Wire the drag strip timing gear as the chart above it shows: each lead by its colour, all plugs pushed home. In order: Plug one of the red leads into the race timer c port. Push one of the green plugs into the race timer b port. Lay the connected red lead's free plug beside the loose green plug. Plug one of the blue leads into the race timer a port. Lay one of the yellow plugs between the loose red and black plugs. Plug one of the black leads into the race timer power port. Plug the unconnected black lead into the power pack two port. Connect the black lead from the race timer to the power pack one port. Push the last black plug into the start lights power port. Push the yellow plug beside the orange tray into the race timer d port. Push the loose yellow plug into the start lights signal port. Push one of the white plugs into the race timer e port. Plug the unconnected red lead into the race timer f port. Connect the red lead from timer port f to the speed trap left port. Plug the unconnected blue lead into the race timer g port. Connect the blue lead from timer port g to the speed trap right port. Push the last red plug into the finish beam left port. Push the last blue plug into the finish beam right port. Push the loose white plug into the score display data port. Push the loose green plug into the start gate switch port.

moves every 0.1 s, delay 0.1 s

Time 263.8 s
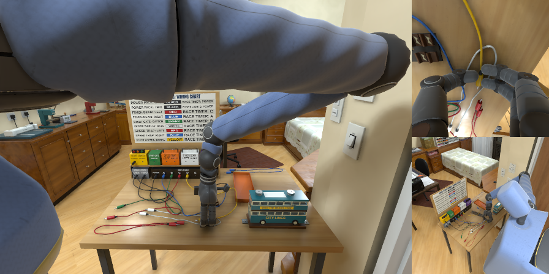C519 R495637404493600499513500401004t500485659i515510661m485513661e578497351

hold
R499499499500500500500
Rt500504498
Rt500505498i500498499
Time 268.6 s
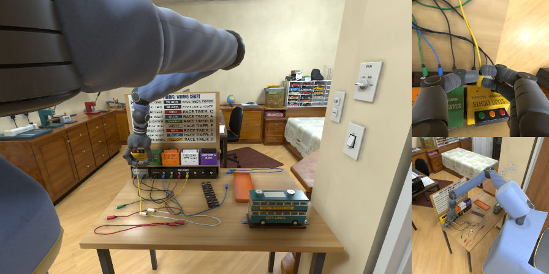C519 R409608472480598508402480498003t500486659i515509660m485513661e515482419

hold
hold
hold
hold
hold
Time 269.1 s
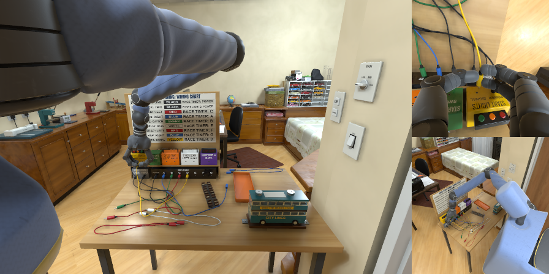C519 R408609472480598509402480498003t500486659i515509660m485513661e515482420

hold
R500501504
R500504508t500515490i500489493m500486492
R499504510t500516490i500488493
R499502509m500485492
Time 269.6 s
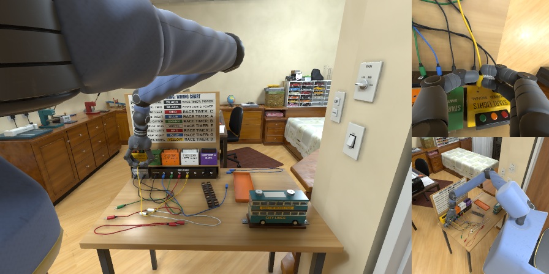C519 R409610474480598509402480498003t500486659i515509660m485513661e515483420

R500500508
R500499506
hold
R499499502
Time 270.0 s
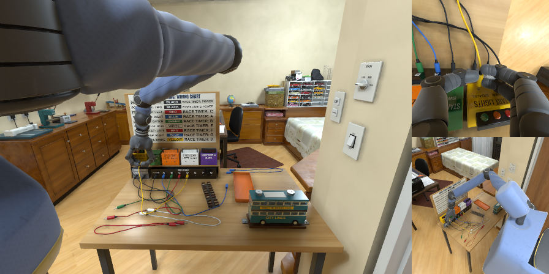C519 R409611478480598508402480498002t500486659i515509661m485513661e513484421

hold
hold
R500498503
R500497506
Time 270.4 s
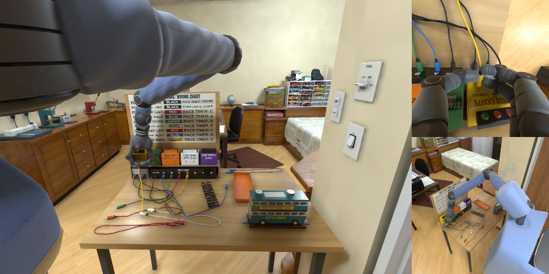C519 R409611478480598509402480498002t500486659i515509661m485513661e513484421

R500497508
R500497508
R500497509
R500497509
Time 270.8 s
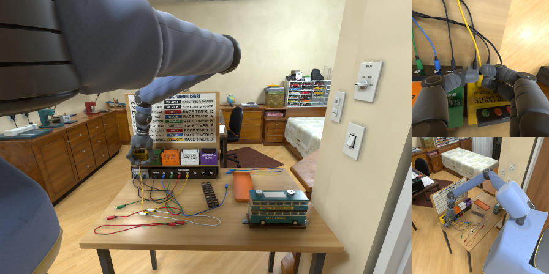C519 R409611480480598508402480498002t500486659i515509661m485513661e513484421

hold
hold
R500498504
R500498501
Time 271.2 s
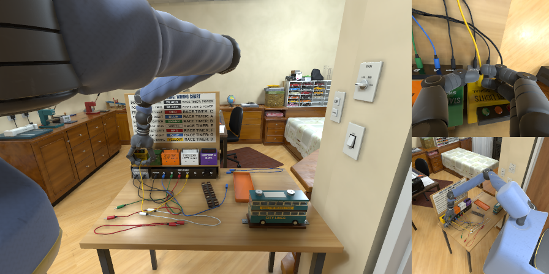C519 R409611481480598508402480498002t500486659i515509661m485513661e512484421

R500498500t500510493i500493495m500490494
R499498499t500499498i500504498m500500497
R499498498t500492501i500511500m500507499
Rt500490501i500512500m500509499
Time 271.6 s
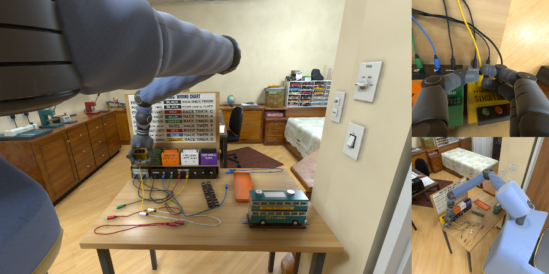C519 R409611481480598509402480498004t500485659i515511659m485513660e513484421

Rt500491500i500510501
Rt500497499i500504500m500504500
R500499499m500501500
hold
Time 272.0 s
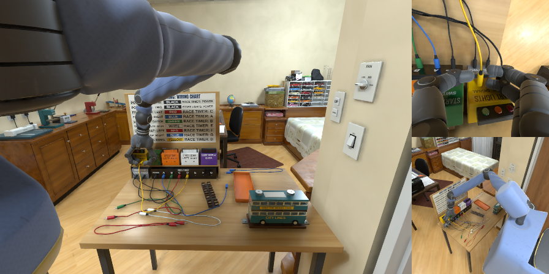C519 R409611480480598509402480498022t500477659i515521660m485522660e513484421

hold
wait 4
R501490493e504493498
R503481487500499500500t500504500i500496500m500496500
R503477479502493499500t500503499i500498499m500499500
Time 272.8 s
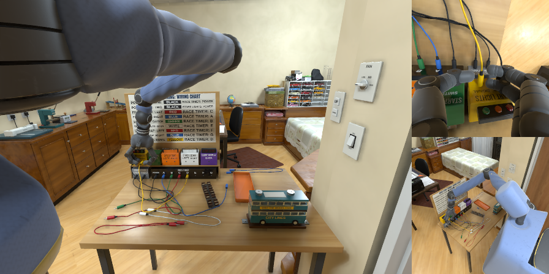C519 R410609479480598509402480498021t500477659i515521660m485521660e513483421

R502482470503486498500t500507497i500495498m500495498
R501489462505478497500t500501499i500499499m500499499
R502495456506471497500t500505498i500495498m500495498e512488492
R502499453507469498500t500499501i500500501m500500501e516490490
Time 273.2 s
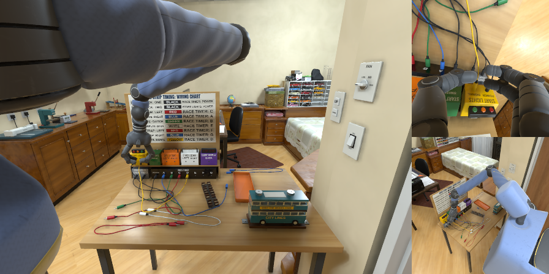C519 R411603465480598510405484473013t500482657i515517659m485518659e519477417

R503499452507468499500t500503499i500496499m500497499e520495488
R503499452507468500500t500497502i500502502m500501502e521498487
R502500453507469501500e523501486
R503504453507469502500e524505485
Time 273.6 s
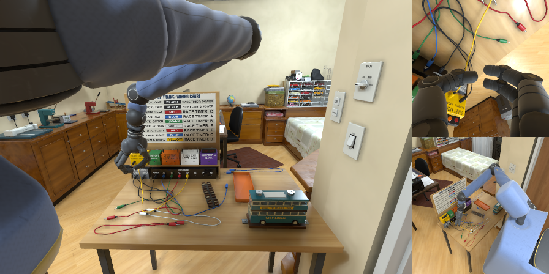C519 R412603443476596511432492427012t500482658i515516660m485517660e528474411

R503511453507469503500
R503522455506470503500
R503530458505472504500
R502527468504478504500
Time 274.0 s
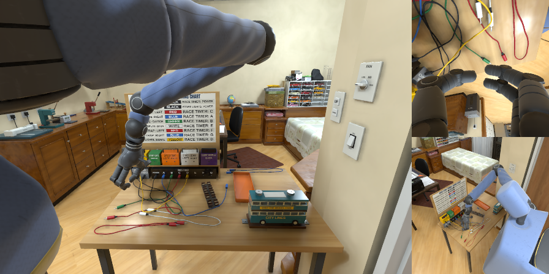C519 R413612424468594508471498404014t500481658i515517660m485517660e537481405

R502519478503485503500e511516492
R501510488501492501500e505507496
hold
hold
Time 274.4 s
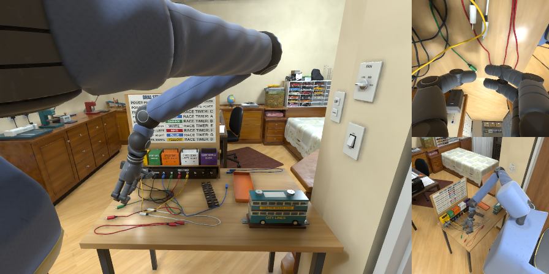C519 R413617418465594506485500401014t500481658i515517660m485517660e539485404

R499498499
hold
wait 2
R501509498499499493500
R503519496498499485500
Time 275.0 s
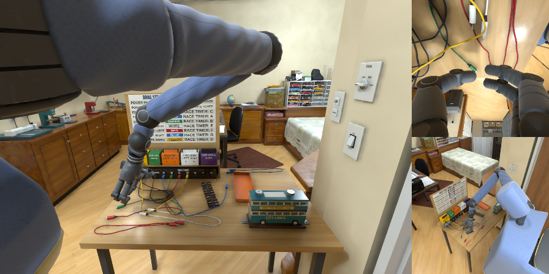C519 R413617418465593505485500401014t500481658i515517660m485517660e539485404

R503525496498498481500
R504527496498498481500e446508533
R504524497499499487500e469521519
R507521497500500493500
